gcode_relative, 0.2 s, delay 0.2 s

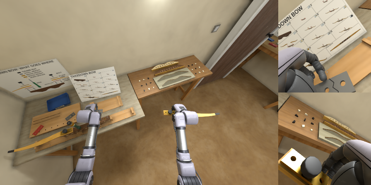R 514 -280 205, 0 -1 -100, 100 0 0, 33, tips 15 23 124, 23 70 125, 5 70 125, -12 43 56, -28 40 51. L 532 350 177, 0 0 -100, -95 -30 0, 18, tips 15 -23 108, 23 -68 109, 5 -44 64, -12 -42 57, -28 -39 52. Base. Head 0 58. Camera 228 -1 967, 53 0 -85, 0 -100 0

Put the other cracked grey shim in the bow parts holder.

T1 G91 G1 X0.0 Y0.0 Z0.0 A0.0 B0.0 C0.0 S17.7
T2 G91 G1 X-0.3 Y0.2 Z0.3 A0.0 B0.0 C0.0 S2.9
M100 (base) 20.9 35.5 2.6
